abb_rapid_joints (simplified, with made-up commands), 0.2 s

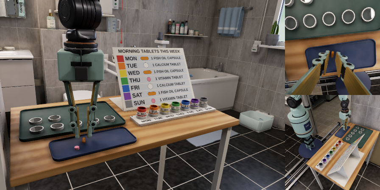R joints -18 43 122 0 16 -146, 643 199 48, 0 0 -100, -28 -96 0, 22. Torso joints 151. Camera 52 356 356, 81 -50 -30, -51 -86 6
MoveAbsJ [-18.0,42.6,121.6,-0.1,15.7,-145.7], v10, fine, tool0;
g_MoveTo 22.2;
Set_torso [150.7];

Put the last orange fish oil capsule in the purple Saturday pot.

MoveAbsJ [-18.0,43.6,121.6,-0.1,14.8,-147.1], v60, fine, tool0;
